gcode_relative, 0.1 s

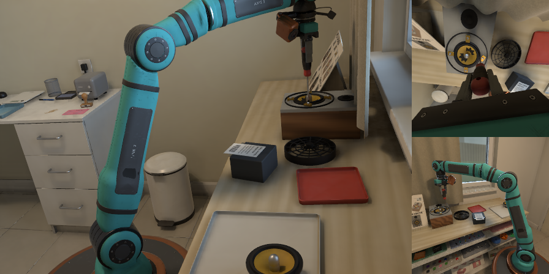R 605 543 293, 0 0 -100, 40 -91 0, 31. Camera 740 -870 641, -33 86 -39, 94 30 -13

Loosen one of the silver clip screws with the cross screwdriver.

G91 G1 X-2.7 Y-0.8 Z-0.4 A0.0 B0.0 C0.0 S21.7
